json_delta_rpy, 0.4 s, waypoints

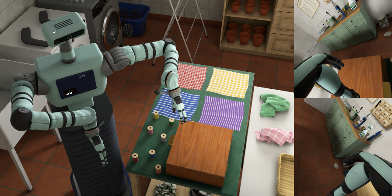R 404 5 270, 0 0 -100, 100 0 0, 81, tips 13 -10 103, 18 89 104, 3 90 105. L 356 428 293, 3 2 -100, -99 -11 -3, 71, tips 13 3 105, 18 -81 106, 3 -82 105. Base. Camera 1386 -110 1550, -68 25 -69, 39 92 -5

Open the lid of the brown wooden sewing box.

{"right": {"position": {"x": 0.0, "y": 0.0, "z": 0.5}, "rotation": {"roll": 0.0, "pitch": -0.1, "yaw": 0.0}}, "left": {"position": {"x": 1.1, "y": -12.8, "z": -19.0}, "rotation": {"roll": 1.4, "pitch": -3.6, "yaw": 10.9}, "grip": 0.58, "thumb": {"thumb_x": 0.0, "thumb_y": -9.5, "thumb_z": -0.2}, "index": {"index_x": 0.0, "index_y": 9.5, "index_z": -0.2}, "middle": {"middle_x": 0.0, "middle_y": 12.1, "middle_z": 0.0}}, "base": {"forward": 0.1, "left": 0.1, "turn_left": 0.0}}
